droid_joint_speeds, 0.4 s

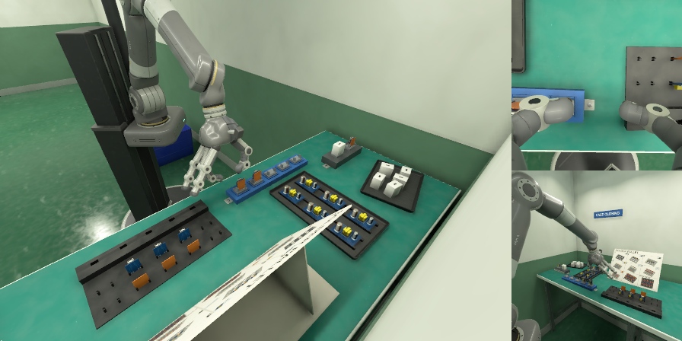R joints 41 17 -7 103 -14 48 80, 450 -449 134, 17 -26 -95, -77 -64 4, 46, tips 0 -36 158, 30 125 157, 0 34 160, -30 124 157. Torso joints 619. Base. Camera 530 -987 564, 0 80 -61, 100 0 0

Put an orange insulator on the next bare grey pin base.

[0.61, 0.17, 0.10, -0.23, 0.27, 0.02, -0.73, 0.69, 0.000, 0.000, 0.000, 0.000, 0.000, 0.000, 0.000, 0.000, 0.000, 0.000, 0.000, 0.000, 0.000, 0.000, 0.000, 0.000]
